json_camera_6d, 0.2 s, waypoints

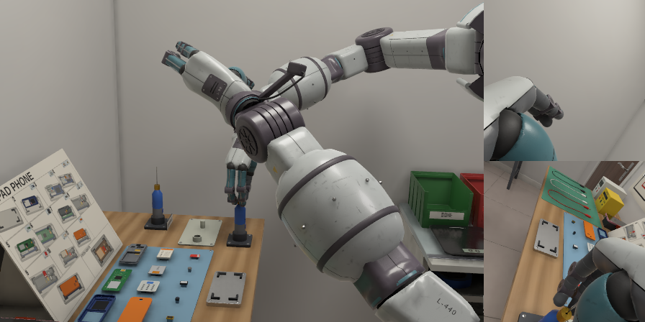R -1 96 1535, -2 96 27, -38 24 -89, 20, tips 21 38 153, 33 78 155, 9 78 154. L -53 -174 1061, -1 -27 96, 90 42 13, 119, tips 21 14 152, 30 -130 154, 6 -130 154. Base. Camera 630, 2 -96 -27
{"right": {"position": [-0.001, 0.096, 1.535], "rotation": [0.925, 0.119, -0.361, -0.380, 0.243, -0.893], "gripper": 0.020, "thumb": [0.021, 0.038, 0.153], "index": [0.033, 0.078, 0.155], "middle": [0.009, 0.078, 0.154]}, "left": {"position": [-0.053, -0.174, 1.061], "rotation": [0.441, -0.866, -0.236, 0.897, 0.423, 0.126], "gripper": 0.119, "thumb": [0.021, 0.014, 0.152], "index": [0.030, -0.130, 0.154], "middle": [0.006, -0.130, 0.154]}, "base": [0.000, 0.000, 0.000]}

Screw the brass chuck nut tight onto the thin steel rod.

{"right": {"position": [-0.003, 0.096, 1.535], "rotation": [1.000, 0.015, -0.011, -0.014, 0.266, -0.964], "gripper": 0.020, "thumb": [0.021, 0.038, 0.153], "index": [0.033, 0.078, 0.154], "middle": [0.009, 0.078, 0.154]}, "left": {"position": [-0.053, -0.174, 1.060], "rotation": [0.441, -0.865, -0.237, 0.897, 0.423, 0.126], "gripper": 0.119, "thumb": [0.021, 0.013, 0.152], "index": [0.030, -0.130, 0.154], "middle": [0.006, -0.130, 0.154]}, "base": [0.000, 0.000, 0.000]}
